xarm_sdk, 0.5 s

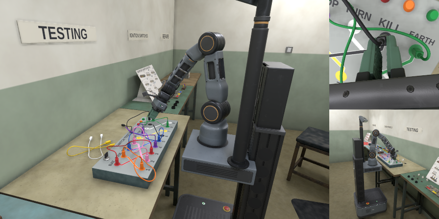R 411 -54 102, 43 26 -86, 53 -85 1, 11. Base. Camera 35 958 532, 27 -90 -34, -96 -29 2
arm.set_servo_cartesian([411.1, -54.1, 102.5, 179.5, -30.2, 32.4])
arm.set_gripper_position(99)
base.move(0.0, 0.0, 0.0)

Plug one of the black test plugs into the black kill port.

arm.set_servo_cartesian([409.7, -53.7, 98.0, 179.5, -30.1, 32.5])
arm.set_gripper_position(0)
